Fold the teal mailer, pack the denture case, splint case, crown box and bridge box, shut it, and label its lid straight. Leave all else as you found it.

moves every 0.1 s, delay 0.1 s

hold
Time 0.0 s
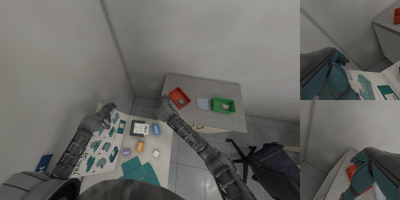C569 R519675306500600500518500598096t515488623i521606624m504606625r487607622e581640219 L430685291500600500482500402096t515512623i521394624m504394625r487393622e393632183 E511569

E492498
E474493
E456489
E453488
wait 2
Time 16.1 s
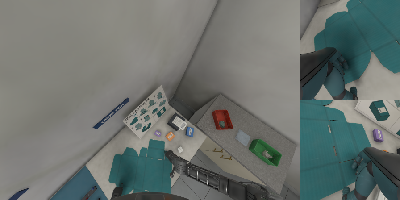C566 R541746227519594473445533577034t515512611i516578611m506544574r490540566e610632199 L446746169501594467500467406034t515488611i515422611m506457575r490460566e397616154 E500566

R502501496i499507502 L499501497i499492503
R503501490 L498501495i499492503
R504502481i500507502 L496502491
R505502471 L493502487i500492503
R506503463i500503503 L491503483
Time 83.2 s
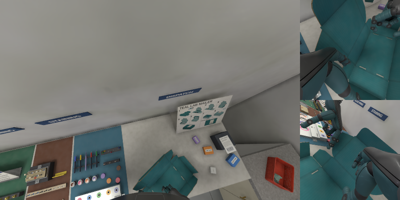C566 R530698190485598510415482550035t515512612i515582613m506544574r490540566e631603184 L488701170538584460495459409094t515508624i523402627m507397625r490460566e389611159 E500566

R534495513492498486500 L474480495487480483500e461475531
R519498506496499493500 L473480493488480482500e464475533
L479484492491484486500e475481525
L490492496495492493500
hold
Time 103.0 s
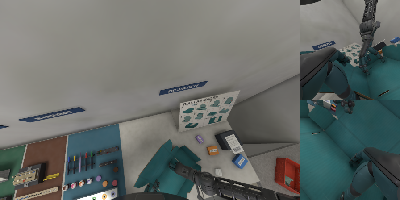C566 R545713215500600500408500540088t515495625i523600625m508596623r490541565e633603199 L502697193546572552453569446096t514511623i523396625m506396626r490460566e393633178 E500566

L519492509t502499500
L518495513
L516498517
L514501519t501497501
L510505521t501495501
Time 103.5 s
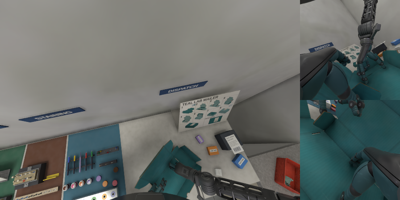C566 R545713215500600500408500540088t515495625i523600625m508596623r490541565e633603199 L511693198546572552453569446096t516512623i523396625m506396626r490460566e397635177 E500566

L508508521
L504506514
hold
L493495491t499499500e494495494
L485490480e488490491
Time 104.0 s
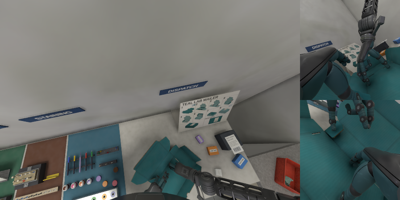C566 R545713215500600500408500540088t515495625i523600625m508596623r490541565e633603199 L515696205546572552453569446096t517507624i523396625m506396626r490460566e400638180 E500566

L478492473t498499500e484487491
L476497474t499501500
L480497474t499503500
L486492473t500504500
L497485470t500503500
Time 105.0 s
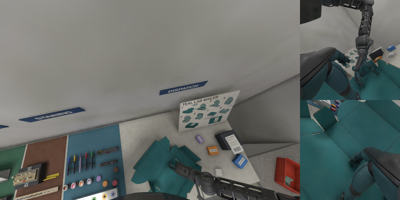C566 R545713215499600500408500540088t515495625i523600625m508596623r490541565e633603199 L512685177546572552453569446096t515511623i523396625m506396626r490460566e399631168 E500566

L537496468
L536498467499501501500
L534501466498501502500
L530503466
L519503477498500501500
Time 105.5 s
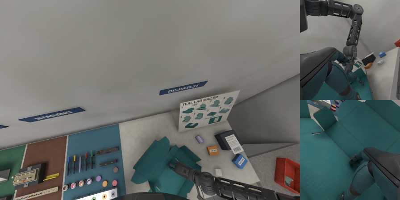C566 R545713215500600500408500540088t515495625i523600625m508596623r490541565e633603199 L531684160545573552452568445096t515511624i523396625m506396626r490460566e419633158 E500566

L508501491
hold
hold
hold
hold
hold
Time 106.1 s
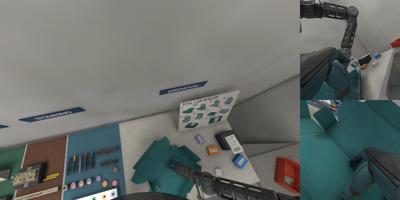C566 R545713215500600500408500540088t515495625i523600625m508596623r490541565e633603199 L536684154544574550451567444096t515511624i523396625m506396626r490460566e426632155 E500566

L498501501
hold
hold
hold
L501514501
L503527501
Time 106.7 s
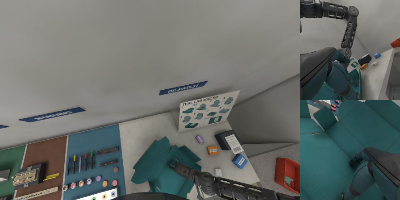C566 R545713215500600500408500540088t515495625i523600625m508596623r490541565e633603199 L535685154544574550451567444096t515511624i523396625m506396626r490460566e425632155 E500566

L503533504
L503529505
L502524506
L501519508
L494513514e497503504
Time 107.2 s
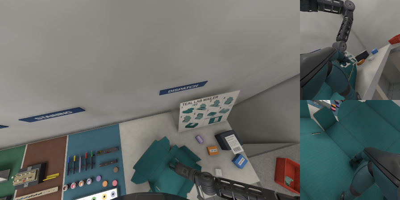C566 R545713215500600500408500540088t515495625i523600625m508596623r490541565e633603199 L537699156545574550451567444096t515511624i523396625m506396626r490460566e434636159 E500566

L487507518
L482502519500500501500
L481498520
L483495521
L486494523t499500500
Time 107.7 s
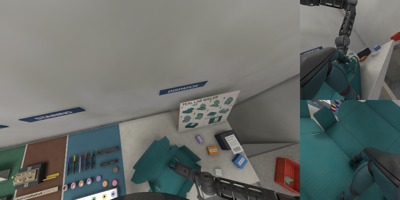C566 R545713215500600500408500540088t515495625i523600625m508596623r490541565e633603199 L530701165544575550451567444096t516511624i523396625m506396626r490460566e427637162 E500566

L492493524
L497492525
L504492524t498499500
L510492522
L515495520t497497501
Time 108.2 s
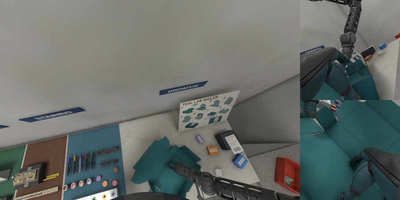C566 R545713215500600500408500540088t515495625i523600625m508596623r490541565e633603199 L529697177544574550451567444096t516512623i523396625m506396626r490460566e418638166 E500566

L519498518
L522502514t498496501
L522504511
L514504506t500496501
L503501502
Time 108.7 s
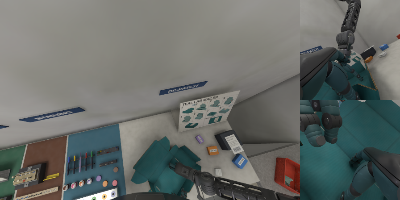C566 R545713215500600500408500540088t515495625i523600625m508596623r490541565e633603199 L539697184544574550451567444096t513511623i523396625m506396626r490460566e424640167 E500566

L486497494t501498501
L474494487t501498501
L470496478t502500500
L473497473t502501500e484491490
L477491473501500499500t501502499
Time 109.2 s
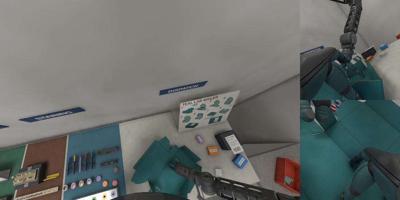C566 R545713215499600500408500540088t515495625i523600625m508596623r490541565e633603199 L530696178544574550451567444096t515508624i523396625m506396626r490460566e418639167 E500566

L478482476t500502499
L476475481502499498500
L471472484
L463475485502500499500t500501500
L460481487
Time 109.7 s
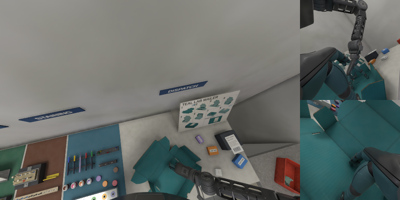C566 R545713215500600500408500540088t515495625i523600625m508596623r490541565e633603199 L517685167545572552453569445096t515510623i523396625m506396626r490460566e408633163 E500566

L472490491
L489496498
hold
hold
L496504496504495503500
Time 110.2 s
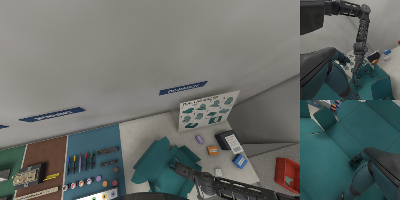C566 R545713215500600500408500540088t515495625i523600625m508596623r490541565e633603199 L508681164546572552453570446096t515511623i523396625m506396626r490460566e399629163 E500566

L493507492507490507500
L493508489509487508500
L493508490510487508500
L493511491509488508500
L494516493507490507500
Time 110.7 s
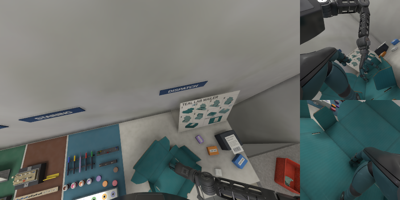C566 R545713215500600500408500540088t515495625i523600625m508596623r490541565e633603199 L504684160527568568455572447096t515511623i523396625m506396626r490460566e408628157 E500566

L496524497504494504500
L499531500
L502533504500499501500
L505529506
L507522508
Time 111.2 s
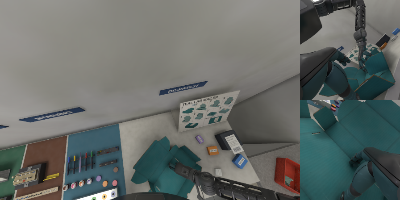C566 R545713215500600500408500540088t515495625i523600625m508596623r490541565e633603199 L504698159518565574455572447096t515511623i523396625m506396626r490460566e422631155 E500566

L507517510
L506514509
L504512506
L501509504
hold
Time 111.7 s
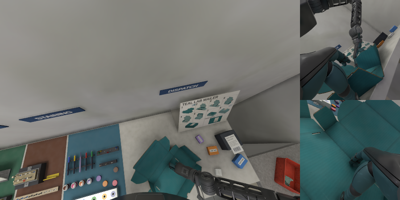C566 R545713214500600500408500540088t514495625i523600625m508596623r490541565e633603199 L507705162518566573455572447095t511506624i523396625m506396626r490460566e430634157 E500566

L499505505t506506499
Lt507509498
Lt507510498
L501500507t508511497
L504497510t509512497
L507496512t510511497
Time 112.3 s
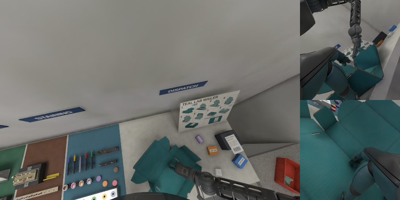C566 R545713215500600500408500540088t514495625i523600625m508596623r490541565e633603199 L507704163517566573454571446096t511508624i523396625m506396626r490460566e429634157 E500566

L508497513
L509499513t508504498
L509501513
Lt506500500
L502501505t504498501
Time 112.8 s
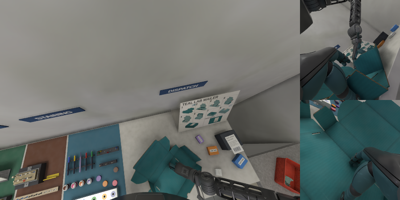C566 R545713215500600500408500540088t514495625i523600625m508596623r490541565e633603199 L512703169518566573455571446096t518517621i523396625m506396626r490460566e428635158 E500566

Lt504495502
Lt505494502
Lt505494502
Lt505493502
Lt504493502
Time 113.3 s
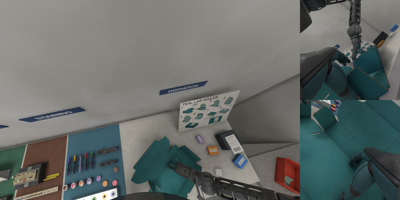C566 R545713215500600500408500540088t514494625i523600625m508596623r490541565e633603199 L512703169517566573454571446096t519516622i523396625m506396626r490460566e428635159 E500566

Lt503492502
L501501503t501492502
Lt499492502
Lt498492502
Lt498492503
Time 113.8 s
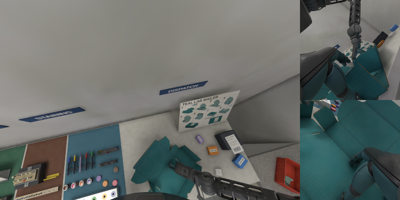C566 R545713215500600500408500540088t514495625i523600625m508596623r490541565e633603199 L512703169518566573454571446096t519513622i523396625m506396626r490460566e429635159 E500566

Lt501492503
Lt499491502
Lt502491502
Lt503492501
Lt503494501
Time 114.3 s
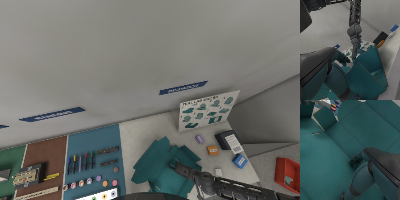C566 R545713215500600500408500540088t514495625i523600625m508596623r490541565e633603199 L512703169518566573455571446096t518511623i523396625m506396626r490460566e429635159 E500566

L502494505t501496500
L503486506e490497496
L504481507t501497500
L505481508
L507482511501501499500
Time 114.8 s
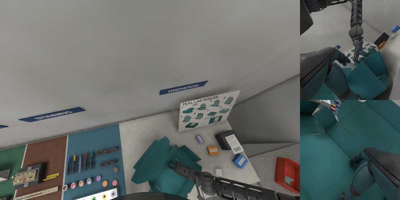C566 R545713215500600500409500540088t514495625i523600625m508596623r490541565e633603199 L513698170518566573454571446096t519510623i523396625m506396626r490460566e425634157 E500566

L509483513500502498500t500496501
L509484515499504496500t500496501
L510486516498505495500t500495501
L510488518497507494500
L511491520497508493500t500494501
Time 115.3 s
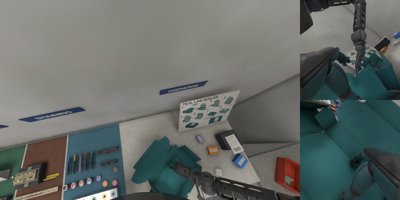C566 R545713215500600500409500540088t514494625i523600625m508596623r490541565e633603199 L517690174524569569454570446096t517511622i523396625m506396626r490460566e418633158 E500566

L511494521497508493500
L511496521498507493500t501497501
L508499517499505495500
hold
L496503500
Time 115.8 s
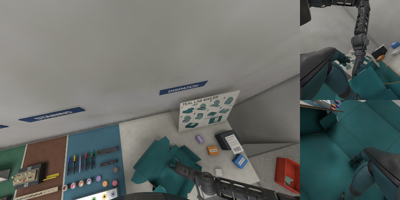C566 R545713215500600500409500540088t514495625i523600625m508596623r490541565e633603199 L522686181538570560454571446093t517504624i523396625m506396626r490460566e412635164 E500566

L488504490
L482503483500502499500
L480500480499503499500
L479492480497504498500
L478485478495506497500t499502500
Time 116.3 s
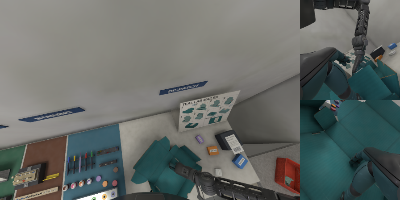C566 R545713215500600500408500540088t514495625i523600625m508596623r490541565e633603199 L516687174540571558454571446095t517506624i523396625m506396626r490460566e408633164 E500566

L483486483496505497500t498504500
hold
hold
L500500501500500500500
hold
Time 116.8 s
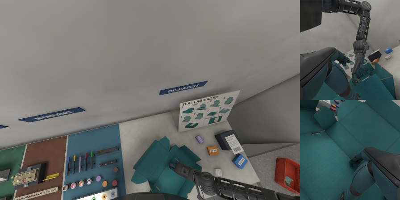C566 R545713215500600500408500540088t514495625i523600625m508596623r490541565e633603199 L511683168545572553453570446096t515510623i523396625m506396626r490460566e400630165 E500566

hold
R504508501 L498493500497500502500
R504507501 L495484498493500506500t500497501i500502501m500502500
R502506500499503496500 L490482498490500508500t500494501i500506501m500504500
R499506500499506497500 L486486501491499508500i500505501m500504500
R497506499499509497500e495508496 L482493507492499507500i500502500m500504500
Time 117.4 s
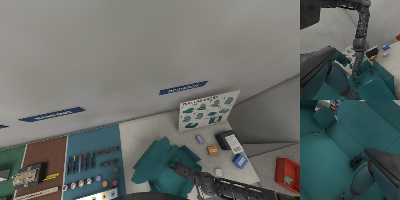C566 R545713214501600500409501542088t514495625i523600625m508596623r490541565e633603199 L508678168539580545448560439091t516506625i523401627m506399626r490460566e396626163 E500566

R495506499499511497500 L479498510493498506500
R492507498498513497500 L477501512493498505500i501496498
R491507497498514498500 L476503512494498505500t499499500i501492498
R490506496499515498500i500499500 L476503513494498505500t500493501i500495499m500503500r500500499
R487507495499515498500 L476503513494498506500t500501500i500497498m501500500r500500501e483486503
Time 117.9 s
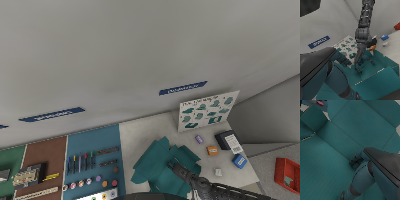C566 R541713213500600499419501559085t514495625i523599625m506591623r490541565e630606194 L497678172530589536445546431087t515504625i524402627m506402626r490460566e386619164 E500566

R486506494498515498500 L476503512493498506500t500502500
R486506493498515498500 L476503512493498505500i500501499m500498500r500500501
R486506492498515498500 L476503512494498505500
R486506492498514498500 L476503512494497505500
R487506492497513498500 L476503512493497506500
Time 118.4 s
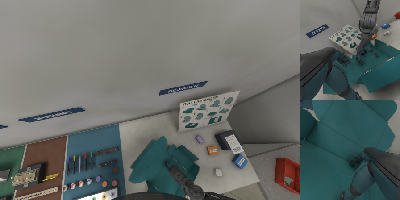C566 R534713211500600500438500578087t514495625i522596626m506598624r490541565e625612185 L485679178520595526444533424088t515505625i523402625m506402626r490460567e377612167 E500566

R487506492497512499500 L475503513493498506500
R488506492497511499500 L476503512494498505500
R489506493497509499500 L476503512494498505500
R493506494497506498500 L483502508495498504500
L491501504
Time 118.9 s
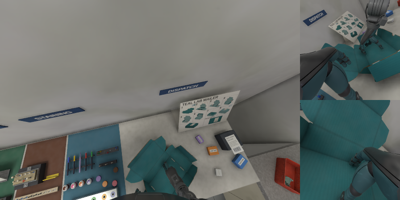C566 R529713209500600500454500589088t514495625i522596626m505601624r490541565e618617177 L473681184511598515444518419088t515505625i523402625m506401626r490460567e370605172 E500566

hold
hold
R499506497i502502500
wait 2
Rt501502500i502501500m501496501 L499500499
Rt501504500i502500500m501495501r500500498
hold
Rt500501500i502501500r500500497
Rt500499500m501496501r500500499
